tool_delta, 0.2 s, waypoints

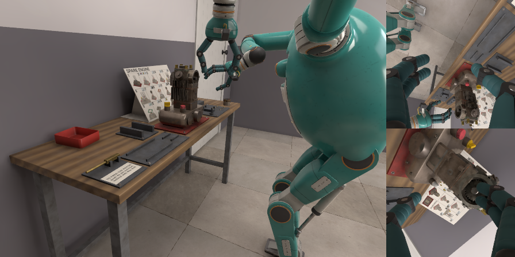R 100 154 1134, -78 56 29, -63 -65 -42, 84, tips 0 -54 146, 12 47 147, -12 47 147. L 78 60 736, 0 97 26, -100 0 1, 63, tips 0 41 145, 12 -39 147, -12 -39 147. Base. Camera 1063, 1 33 94, 100 -4 0

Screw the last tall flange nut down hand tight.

R501518511467486587470t500514500i500481500m500481500 L501500500500500500501t500500500i500499500m500500500 B500500500
